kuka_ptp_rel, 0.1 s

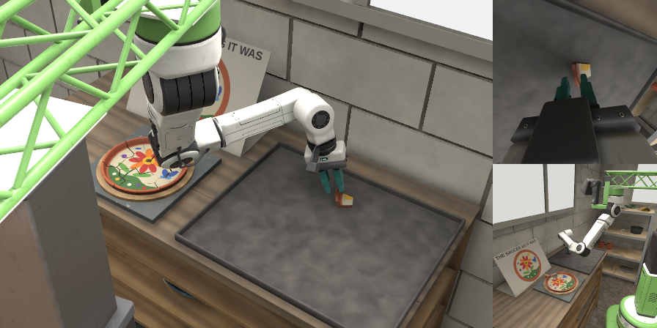R joints -44 35 86 98 -44 -84 -58, 712 -214 906, 6 -29 -95, 17 -94 30, 23. Torso joints 593. Base. Camera -504 -438 1970, 72 27 -63, 36 -93 1

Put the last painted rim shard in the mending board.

PTP_REL {A1 0.18, A2 -0.28, A3 0.06, A4 -0.66, A5 0.28, A6 0.53, A7 0.28}
